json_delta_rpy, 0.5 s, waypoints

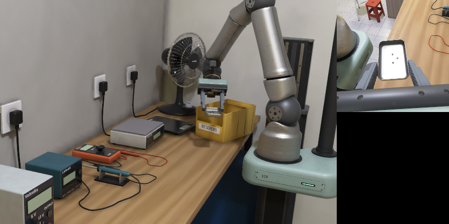R -32 -264 945, 70 27 -66, 36 -93 0, 59. Camera 1533 147 1351, -90 -34 -26, -36 93 5

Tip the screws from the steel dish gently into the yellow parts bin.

{"arm": {"position": {"x": -109.5, "y": 8.5, "z": 12.4}, "rotation": {"roll": 0.0, "pitch": -0.1, "yaw": -16.4}, "grip": 0.45}}
